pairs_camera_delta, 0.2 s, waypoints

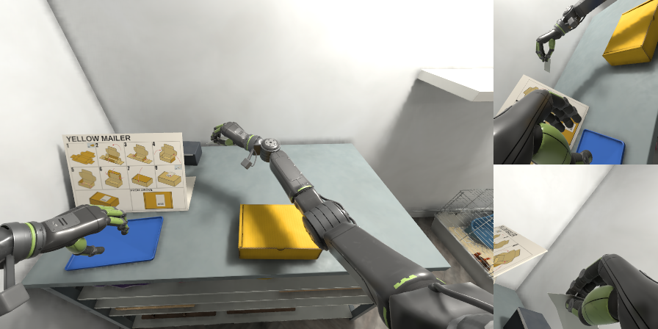R -119 -95 732, -71 15 69, -49 -81 -33, 0, tips 15 42 124, 21 55 125, 4 52 125, -12 50 121, -27 50 109. L -319 176 449, -1 59 80, -60 64 -48, 42, tips 15 -19 125, 21 -75 125, 4 -76 125, -12 -76 122, -28 -78 109. Base. Head -13 40. Camera 626, 0 -76 -65

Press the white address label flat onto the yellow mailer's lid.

R: position x=-10 y=+0 z=-1 rotation rx=+0.0 ry=-0.5 rz=-0.5 thumb thumb_x=+0 thumb_y=+8 thumb_z=-3 index index_x=-1 index_y=-6 index_z=-2 middle middle_x=+0 middle_y=-6 middle_z=-3 ring ring_x=+0 ring_y=+0 ring_z=+0 little little_x=+0 little_y=+0 little_z=+0 | L: position x=+0 y=+0 z=+0 rotation rx=+0.0 ry=-0.1 rz=+0.1 grip=+1 thumb thumb_x=+0 thumb_y=+0 thumb_z=+0 index index_x=+0 index_y=+0 index_z=+0 middle middle_x=+0 middle_y=+0 middle_z=+0 ring ring_x=+0 ring_y=+0 ring_z=+0 little little_x=+0 little_y=+0 little_z=+0 | base forward=-1 left=-1 turn_left=-0.7 | head pan=+0.1 tilt=+0.2
